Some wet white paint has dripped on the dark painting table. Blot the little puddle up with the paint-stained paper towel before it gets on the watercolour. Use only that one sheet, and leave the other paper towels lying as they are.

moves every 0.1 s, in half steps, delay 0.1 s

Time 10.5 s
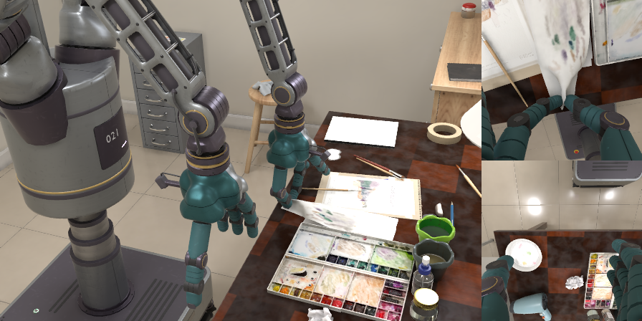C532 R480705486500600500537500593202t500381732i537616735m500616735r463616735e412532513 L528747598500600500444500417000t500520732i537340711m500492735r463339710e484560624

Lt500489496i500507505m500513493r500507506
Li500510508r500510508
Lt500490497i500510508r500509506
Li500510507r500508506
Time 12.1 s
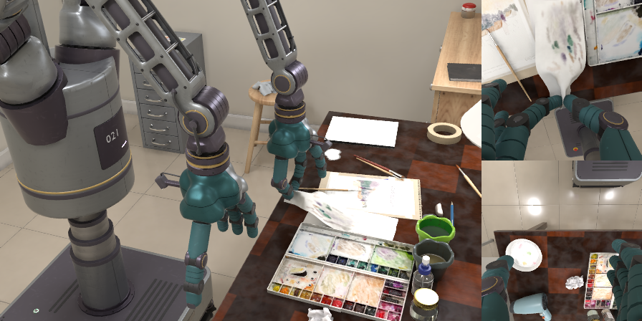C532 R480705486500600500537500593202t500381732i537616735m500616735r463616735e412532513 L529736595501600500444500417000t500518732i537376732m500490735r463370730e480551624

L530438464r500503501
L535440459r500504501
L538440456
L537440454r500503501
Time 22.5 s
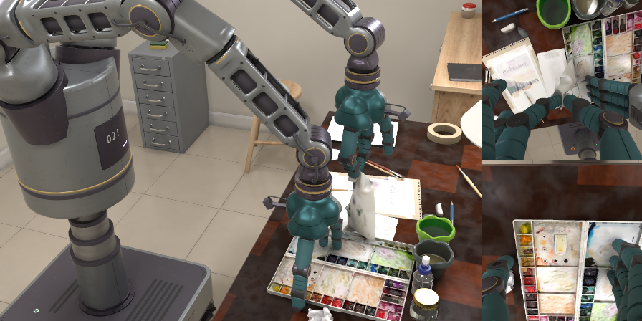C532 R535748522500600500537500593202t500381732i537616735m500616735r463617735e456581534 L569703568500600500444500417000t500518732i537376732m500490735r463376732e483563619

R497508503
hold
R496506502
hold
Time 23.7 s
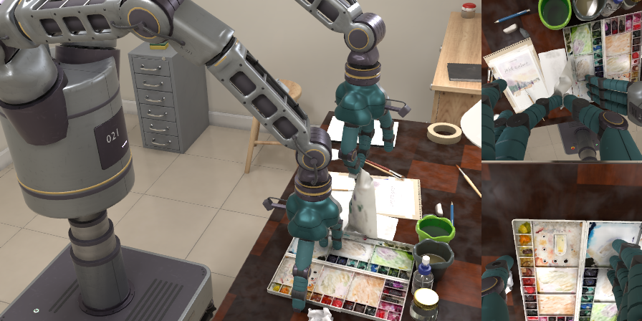C532 R535748522500600501537499593202t500380732i537617735m500617735r463617735e456582533 L569701569500600500444500417000t500518732i537376732m500490735r463376732e483562620

Rm500501500 L502484504
L500484504
L500486504
L499486503
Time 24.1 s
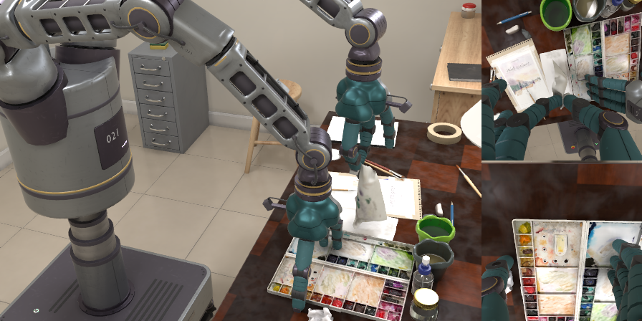C532 R535748522500600501537499593202t500380732i537617734m500617735r463617735e456582533 L570698569500600500444500417000t500518732i537376732m500490735r463376732e483560620

L502484504
Rr500499500 L502484504
L502484504
Rm500499500 L499486503
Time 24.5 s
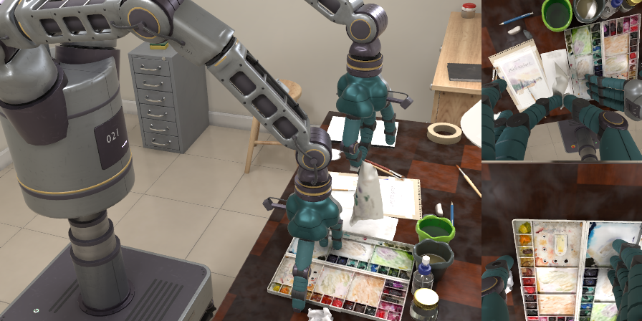C532 R535748522500600501537499593202t500380732i537617734m500617735r463617734e456582533 L570696569500600500444500417000t500518732i537376732m500490735r463376732e483559621

Rt500501500 L501484502
L502484504
R496506502 L502484504
Rt500501501 L500484504
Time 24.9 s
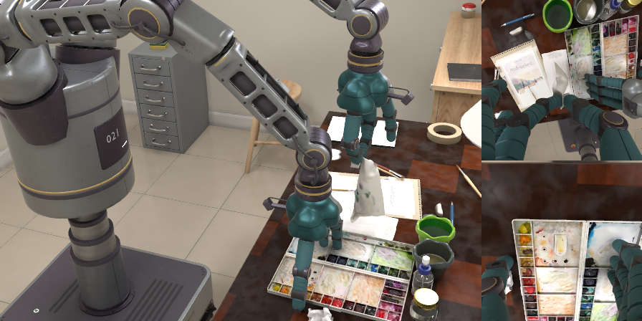C532 R535748522500600501537499593202t500380731i537617734m500617734r463617734e456582533 L571693570500600500444500417000t500518732i537376732m500490735r463376732e482558621

L500486504
L500486504
L499486503
L501484502
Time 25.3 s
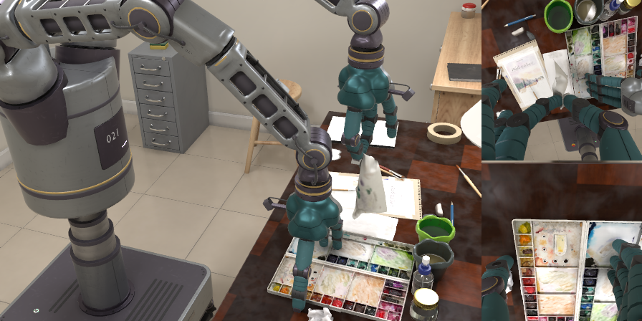C532 R535748522500600501537499593202t500380732i537617734m500617734r463617734e456582533 L571691570500600500444500417000t500518732i537376732m500490735r463376732e482557622

R496508502 L501484502
L502484504
R496506502 L500488504
Rr500499501 L499492503
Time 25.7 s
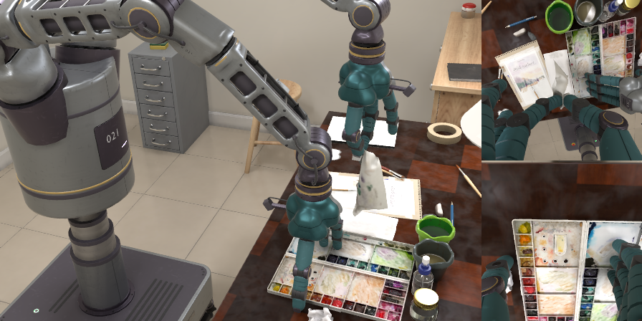C532 R535748522500600501537499593202t500380732i537617734m500617734r463617734e456582533 L571688571500600500444500417000t500518732i537376732m500490735r463376732e482556622

hold
Rr500498501
Rt500502500
hold
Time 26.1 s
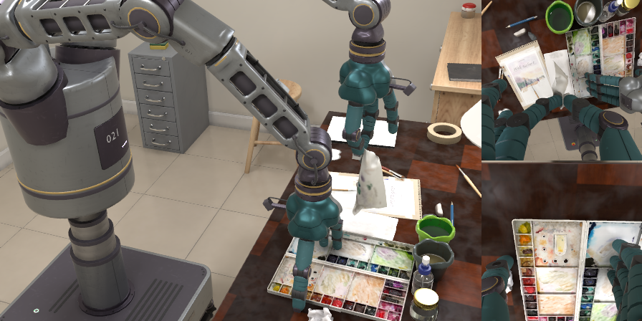C532 R535748522500600501537499593202t500380732i537617734m500617734r463617735e456582533 L571688571500600500444500417000t500518732i537376732m500490735r463376732e482556622

R496504502 L500496504500496500500
R496496502m500499501 L501496513500486500500
R496486502t500502501 L502498525500478500500
R497468503 L504498542500476500500
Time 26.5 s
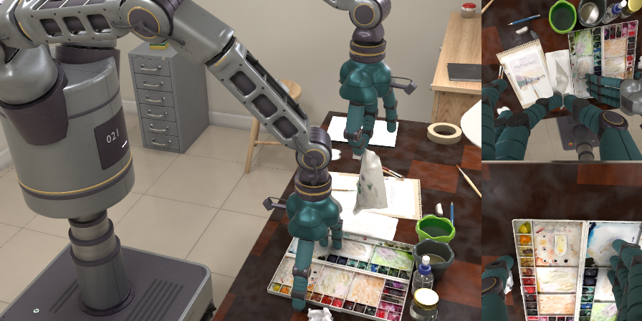C532 R535748522500600501537499593202t500381732i537617734m500617735r463616735e456581533 L572688573500600500451500413000t500518732i537376732m500490735r463376732e482555623

R496448502t500500501r500500499 L509498557500476500500
R494430500t500499500m500500499r500501499 L510498576500476500500
R486424497 L513500588500474500500
R475424493r500501500 L515500600500474500500
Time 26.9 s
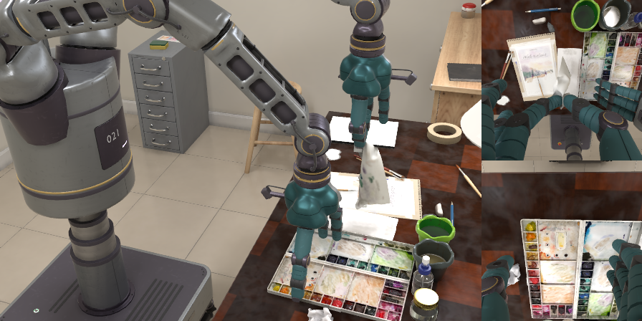C532 R534738522501600500537500593202t500381732i537617734m500616735r463616734e454574533 L574689584500600500465500406000t500518732i537376732m500490735r463376732e482552626

R462428487m500501500 L516502602500476500500
R452436483 L516502602500476500500
R446442479 L516502602500476500500
R443446478 L516500602500474500500
